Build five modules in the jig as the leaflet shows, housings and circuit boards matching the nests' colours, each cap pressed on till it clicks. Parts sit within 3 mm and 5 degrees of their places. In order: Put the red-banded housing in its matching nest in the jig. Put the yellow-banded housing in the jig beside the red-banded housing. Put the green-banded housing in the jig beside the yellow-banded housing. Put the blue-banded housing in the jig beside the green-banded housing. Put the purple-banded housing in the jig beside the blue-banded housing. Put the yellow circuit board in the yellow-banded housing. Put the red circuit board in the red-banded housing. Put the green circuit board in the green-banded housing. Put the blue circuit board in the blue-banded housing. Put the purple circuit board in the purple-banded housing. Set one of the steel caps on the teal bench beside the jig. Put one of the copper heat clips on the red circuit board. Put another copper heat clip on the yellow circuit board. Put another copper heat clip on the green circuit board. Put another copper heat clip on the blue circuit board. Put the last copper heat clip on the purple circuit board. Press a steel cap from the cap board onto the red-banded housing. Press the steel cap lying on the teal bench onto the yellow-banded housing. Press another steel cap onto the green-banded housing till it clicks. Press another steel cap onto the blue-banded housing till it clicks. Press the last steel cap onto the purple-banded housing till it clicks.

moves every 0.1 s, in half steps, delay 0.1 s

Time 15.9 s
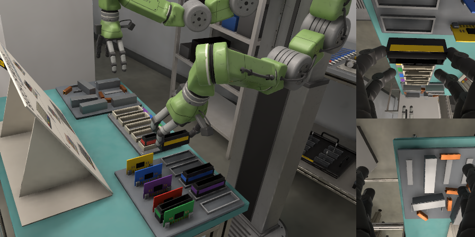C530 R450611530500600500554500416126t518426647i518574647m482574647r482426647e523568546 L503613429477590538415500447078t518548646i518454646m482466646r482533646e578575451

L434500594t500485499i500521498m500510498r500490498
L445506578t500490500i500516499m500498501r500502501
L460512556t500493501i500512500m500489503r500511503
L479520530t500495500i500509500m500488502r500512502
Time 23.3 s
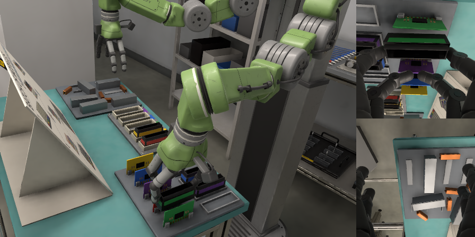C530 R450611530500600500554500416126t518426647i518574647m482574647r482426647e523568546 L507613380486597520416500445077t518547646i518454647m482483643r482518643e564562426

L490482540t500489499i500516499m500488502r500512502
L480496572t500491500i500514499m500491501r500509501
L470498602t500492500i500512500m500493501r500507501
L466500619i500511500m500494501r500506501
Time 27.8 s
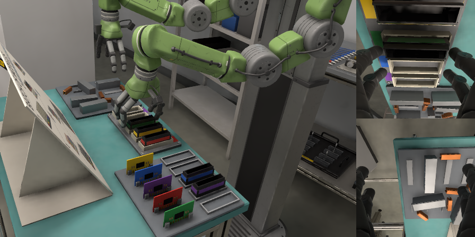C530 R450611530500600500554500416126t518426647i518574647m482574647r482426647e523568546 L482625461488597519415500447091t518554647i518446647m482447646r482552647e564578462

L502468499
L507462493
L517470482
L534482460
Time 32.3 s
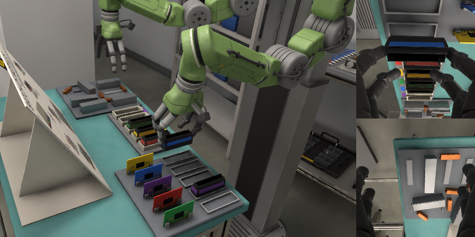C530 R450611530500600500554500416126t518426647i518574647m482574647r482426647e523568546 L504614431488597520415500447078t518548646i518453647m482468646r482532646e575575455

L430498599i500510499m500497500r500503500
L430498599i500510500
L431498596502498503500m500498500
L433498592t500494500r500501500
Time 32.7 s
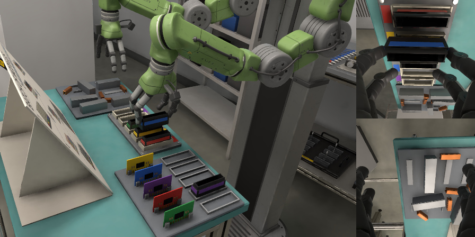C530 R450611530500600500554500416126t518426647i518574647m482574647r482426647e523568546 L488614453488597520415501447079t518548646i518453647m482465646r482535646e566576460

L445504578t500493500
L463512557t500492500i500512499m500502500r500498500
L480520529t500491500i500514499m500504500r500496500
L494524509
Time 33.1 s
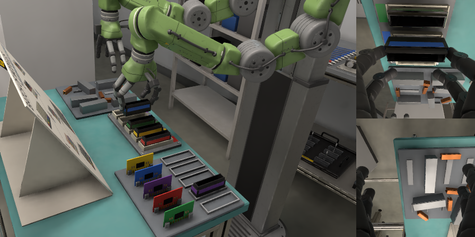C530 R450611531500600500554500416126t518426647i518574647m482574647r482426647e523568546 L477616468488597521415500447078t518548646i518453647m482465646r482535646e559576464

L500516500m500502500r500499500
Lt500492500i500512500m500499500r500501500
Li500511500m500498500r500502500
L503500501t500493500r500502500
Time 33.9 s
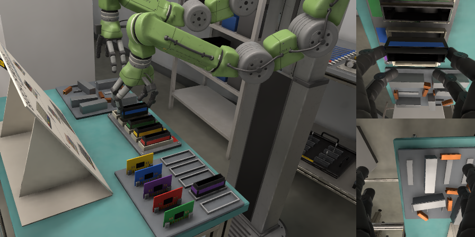C530 R450611531500600500554500416126t518426647i518574647m482574647r482426647e523568546 L477620469487597521415500447079t518548646i518453646m482465646r482536646e560577464

L503518501t500493500r500499500
L502516499t500492500i500512500m500501500r500498500
L502512499m500502500
L503506498r500498500
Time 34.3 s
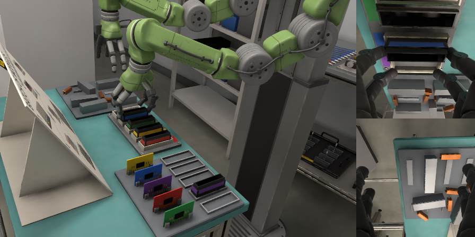C530 R450611530500600500554500416126t518426647i518574647m482574647r482426647e523568546 L477624469487597520415500447078t518548646i518453646m482465646r482535646e560578464

Lm500501500r500499500
L503500501t500493500i500511500r500501500
Lm500499500
Lt500495500i500508500
Lt500498500i500503500r500499500
Lt500501500i500499500r500499500
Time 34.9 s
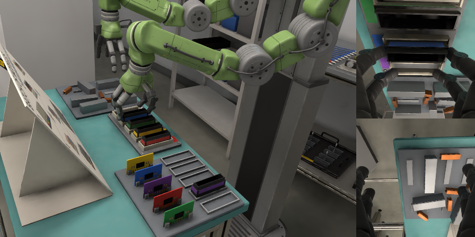C530 R450611530500600500554500416126t518426647i518574647m482574647r482426647e523568546 L477625469487597520415500447082t518549646i518452646m482465646r482535646e560578464

Lt500501500i500499500m500499500r500501500
Lt500502500i500498500m500498500r500502500
Lt500502500i500498500m500497500r500504500
Lt500505500i500495500m500492500r500508500
Lt500507500i500492500m500484500r500516500
Lt500504500i500495500m500485500r500515500
Lt500499500i500499500m500490500
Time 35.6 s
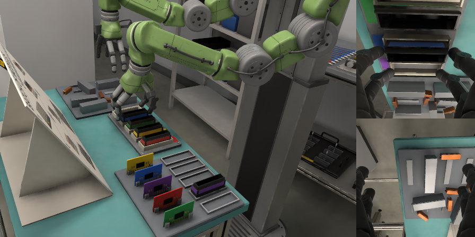C530 R450611530500600500554500416126t518426647i518574647m482574647r482426647e523568546 L477625469487597520415500447094t518556646i518446647m482453647r482546646e560579464

Li500502500
hold
L502496499
L502480499
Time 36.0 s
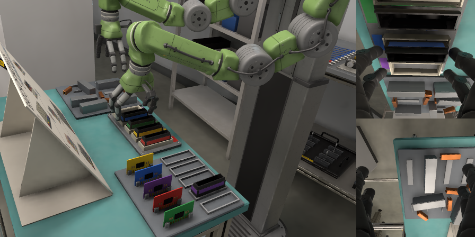C530 R450611530500600500554500416126t518426647i518574647m482574647r482426647e523568546 L477625469487597520415500447091t518554646i518446647m482447647r482553646e560578464

L503464498
L512466490
L521476477
L537486450
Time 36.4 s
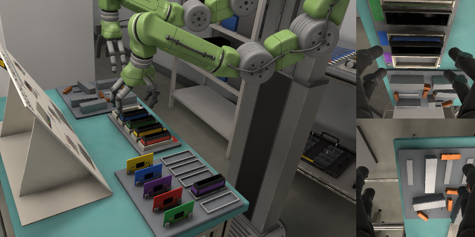C530 R450611531500600500554500416126t518426647i518574647m482574647r482426647e523568546 L479618466487597520415499447091t518554646i518446647m482447647r482553646e561577463

L553494426
L565500412502502499500
L571502403
L572500400
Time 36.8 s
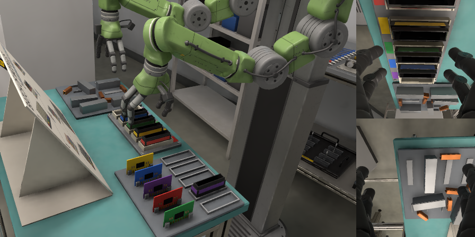C530 R450611530500600500554500416126t518426647i518574647m482574647r482426647e523568546 L493618445487597521415500447091t518554646i518447647m482447646r482553646e570578458

L571500403
L571500403
L573500402
L572500400
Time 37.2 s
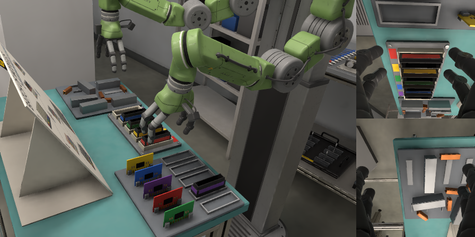C530 R450611530500600500554500416126t518426647i518574647m482574647r482426647e523568546 L509617424487597521415500447091t518554646i518447647m482447646r482553646e578577454

L572500400
L571502403
L569500407
Re499502498 L556498424e506476472
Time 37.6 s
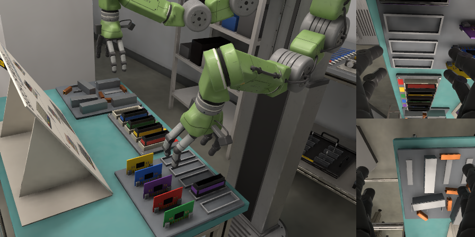C530 R450611530500600500554500416126t518426647i518574647m482574647r482426647e523568546 L522618405487597521415500447091t518554646i518447647m482447646r482553646e581574448

L541500445
L523508469
L510514489500500500500
L503508498
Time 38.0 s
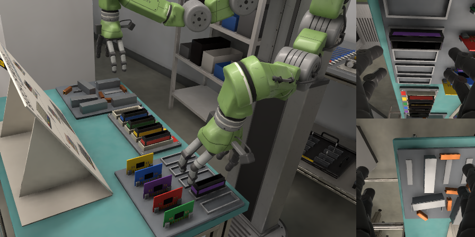C530 R450611530500600500554500416126t518426647i518574647m482574647r482426647e523568546 L527619397487597522415500447091t518554646i518447647m482447646r482553646e582572444

hold
hold
L502514503
L502528503498502501500
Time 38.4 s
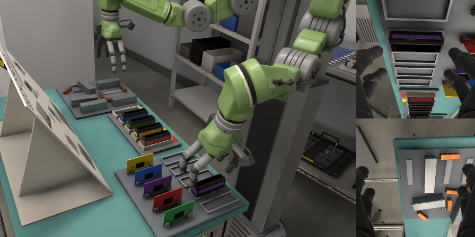C530 R450611530500600500554500416126t518426647i518574647m482574647r482426647e523568546 L528621397487597521415500447091t518554646i518447647m482447646r482553646e582573445

L501526502
L500516500
L501506502
hold
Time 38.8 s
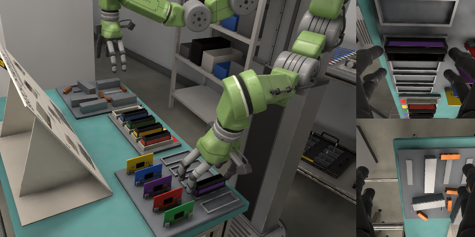C530 R450611530500600500554500416126t518426647i518574647m482574647r482426647e523568546 L527625397487597521414500448091t518554646i518447647m482447646r482553646e582575445

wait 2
Lt500496500i500503500m500503500r500496500
Lt500494500i500509500m500505500r500494500
Li500505500m500505500r500494500
Li500505500m500505500r500494500
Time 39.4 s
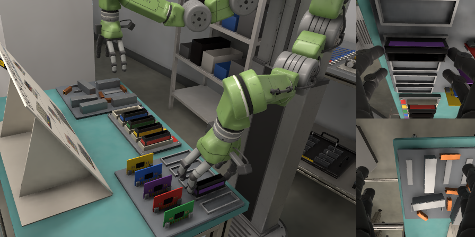C530 R450611530500600500554500416126t518426647i518574647m482574647r482426647e523568546 L527625397487597521414499448082t518549646i518451646m482450646r482549646e582575445

Lt500503500i500501500m500505500r500495500
Lt500502500m500501500r500499500
Lt500488500i500520499m500519499r500481499
Lt500470496i500541491m500539491r500461491
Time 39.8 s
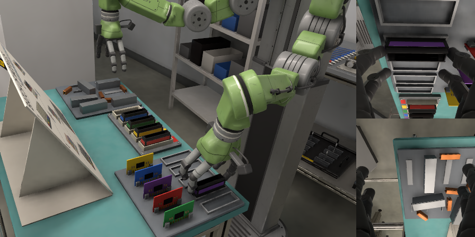C530 R450611530500600500554500416126t518426647i518574647m482574647r482426647e523568546 L527625397487597521414499448082t518550646i518452646m482455646r482544646e582575445

Lt500461491i500554482m500550482r500451482
Lt500467493i500547486m500529489r500471489
L500496500t500475496i500537492m500498502r500501502
L501476502t500484499i500527496m500483508r500516508
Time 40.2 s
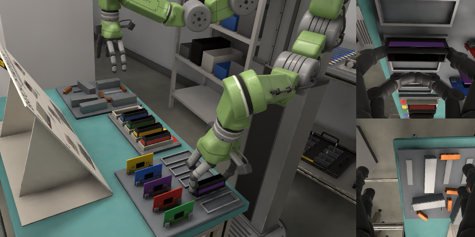C530 R450611530500600500554500416126t518426647i518574647m482574647r482426647e523568546 L527625397487597521414500448076t518547646i518455646m482494637r482505637e582575445

L500454504t500490500i500518499m500477508r500522508
L492448517t500493500i500513499m500479505r500521505
L478452533t500494500i500510499m500484502r500516502
L458470560t500496500i500507500m500489501r500511501
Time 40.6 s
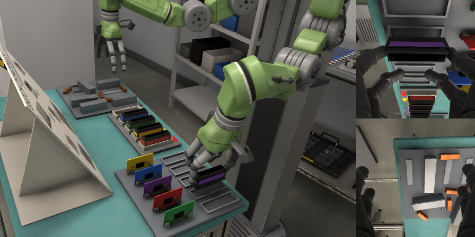C530 R450611530500600500554500416126t518426647i518574647m482574647r482426647e523568546 L525615401487597521415499448078t518549646i518454646m482469646r482530646e581571446

L441490587t500497501i500506500m500492501r500509501
L432500602502498499500t500498500i500505500m500494500
L429500604t500496500i500506500m500497500r500503500
L426498607t500492500i500512500m500505500r500495500
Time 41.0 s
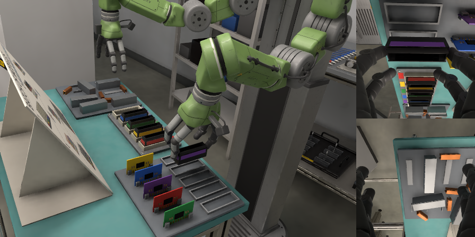C530 R450611530500600500554500416126t518426647i518574647m482574647r482426647e523568546 L512614419487597520415500447080t518549647i518454647m482461646r482538646e578574453

L428498607t500486500i500520498m500514498r500486498
L428498607t500480499i500528496m500521496r500479496
L428498607t500484499i500523497m500512498r500488498
L426498607t500489500i500517499m500498501r500502501
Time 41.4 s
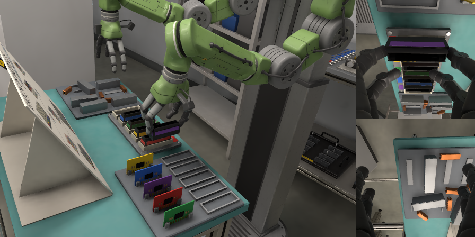C530 R450611530500600500554500416126t518426647i518574647m482574647r482426647e523568546 L496614442488597520415500447077t518548647i518455647m482476644r482522644e571576458

L426498607t500493500i500513499m500489502r500511502
L427498605501498502500t500495500i500509500m500487502r500513502
L429500604t500496500i500507500m500489501r500511501
L440504588t500497500i500505500m500491501r500508501
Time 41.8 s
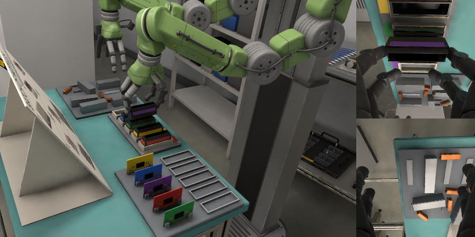C530 R450611530500600500554500416126t518426647i518574647m482574647r482426647e523568546 L477614469488597520415501447079t518549647i518454647m482465646r482533646e559575464

L456508566t500498500i500504500m500494500r500506500
L476518537t500495500i500508500m500500499r500501500
L491526513t500490500i500515499m500508499r500492499
L500520500t500483499i500524497m500518497r500482497
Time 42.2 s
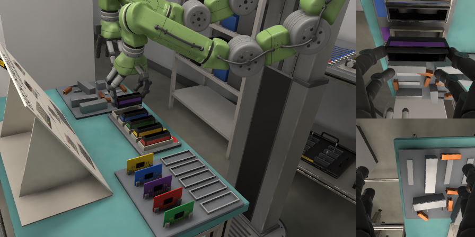C530 R450611531500600500554500416126t518426647i518574647m482574647r482426647e523568546 L471617479488597520415501447079t518549646i518454647m482461646r482537646e554574467

Lt500480499i500528496m500519497r500480496
Lt500485499i500522497m500508499r500492498
Lt500490500i500516499m500495502r500506502
Lt500493500i500512499m500488503r500513503
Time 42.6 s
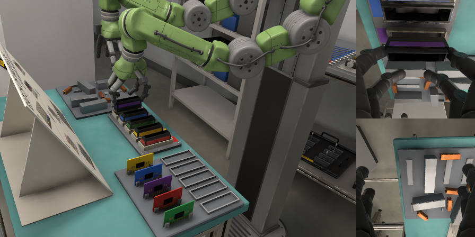C530 R450611530500600500554500416126t518426647i518574647m482574647r482426647e523568546 L470619478487597521415500447077t518548647i518455647m482478644r482520643e554575467

Lt500495500i500509499m500487502r500513502
L503498498t500496500i500507500m500489501r500510501
Lt500497500i500505500m500492500r500508500
Lt500498500i500504500m500494500r500506500
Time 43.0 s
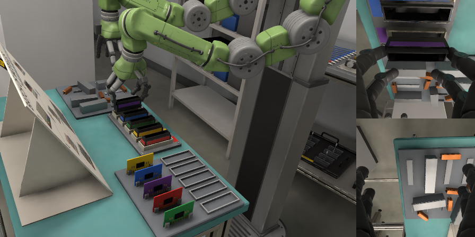C530 R450611531500600500554500416126t518426647i518574647m482574647r482426647e523568546 L470619478487597521415500447079t518549647i518454647m482463647r482535646e554575467

Lt500495500i500509500m500501500r500499500
Lt500490500i500515499m500508499r500492499
Lt500483499i500524497m500518497r500482497
L504502500t500481498i500528495m500519496r500481496
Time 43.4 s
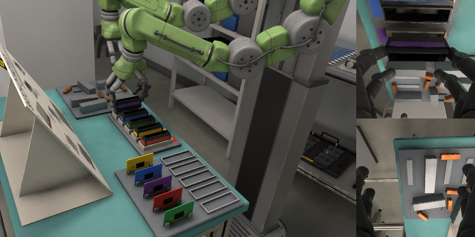C530 R450611530500600500554500416126t518426647i518574647m482574647r482426647e523568546 L470619478487597521415500447078t518549647i518455647m482465646r482533646e554575467

L504506500498500501500t500486499i500521498m500507499r500493499
L504512500t500490500i500516499m500494502r500506502
L503516501t500493500i500511500m500487503r500513503
L503518501t500495500i500509500m500487502r500513502
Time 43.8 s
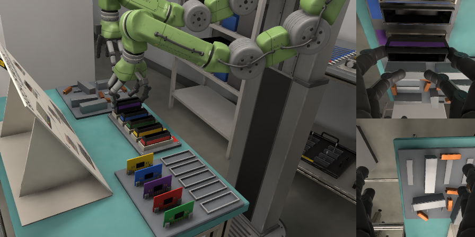C530 R450611530500600500554500416126t518426647i518574647m482574647r482426647e523568546 L471622478487597520415500447078t518548646i518454647m482471646r482527645e555576467

L503516501t500496500i500507500m500490501r500510501
L504510500t500498500i500505499m500493500r500507500
Li500504500m500494500r500506500
Lt500495500i500509500m500501500r500499500
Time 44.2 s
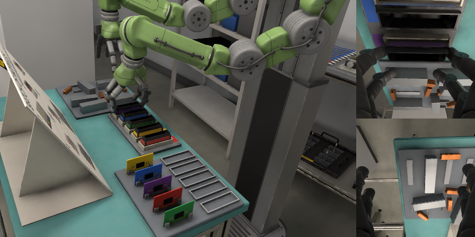C530 R450611530500600500554500416126t518426647i518574647m482574647r482426647e523568546 L471625478487597520415500447079t518549646i518454646m482461647r482537646e555577467

L502498499t500490500i500515499m500508499r500492499
Lt500484499i500524497m500518497r500482497
Lt500492500i500511499m500506499r500494499
Lt500501500i500499500m500492501r500508501
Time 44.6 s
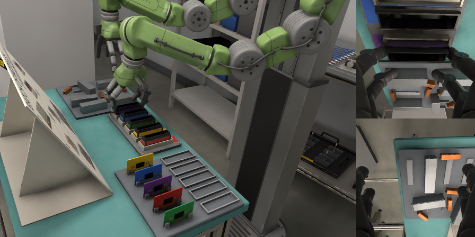C530 R450611530500600500554500416126t518426647i518574647m482574647r482426647e523568546 L471625478487597520415500447078t518549646i518455646m482471645r482527644e555577467

Lt500502500i500498500m500487502r500513502
Lt500502500i500498500m500489501r500511501
Lt500502500i500498500m500493500r500507500
Lt500503500i500497500m500495500r500505500
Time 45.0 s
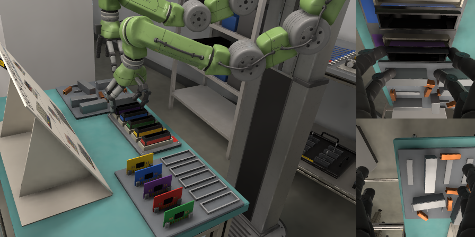C530 R450611530500600500554500416126t518426647i518574647m482574647r482426647e523568546 L471625478487597520415499447083t518551646i518452646m482460647r482539646e555577467

Lt500506500i500493500m500488500r500512500
Lt500503500i500495500r500512500
Lt500499500
hold
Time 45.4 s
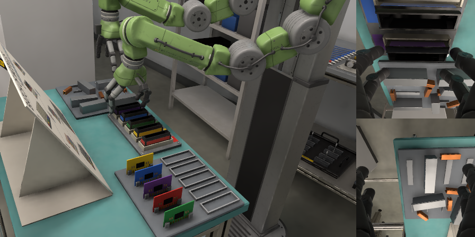C530 R450611530500600500554500416126t518426647i518574647m482574647r482426647e523568546 L471625478487597520415500447093t518556646i518447647m482449647r482550646e555577467

Lr500502500
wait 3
L503496501
L503488501
L503482498
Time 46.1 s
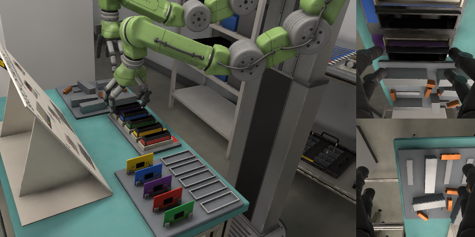C530 R450611530500600500554500416126t518426647i518574647m482574647r482426647e523568546 L471624479487597520415500447090t518553646i518447646m482447647r482553646e555577467

L503480498
L503484501
L503492501
hold
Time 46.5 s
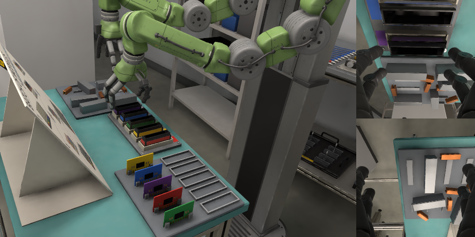C530 R450611530500600500554500416126t518426647i518574647m482574647r482426647e523568546 L471621478487597520415499447090t518553646i518447646m482447647r482553646e555576467

hold
L502478499t500494500i500506500m500506500r500493500
L502460496500498500500t500488500i500512500m500511500r500488500
L507464481497488499500t500489500i500512500m500512500r500487500
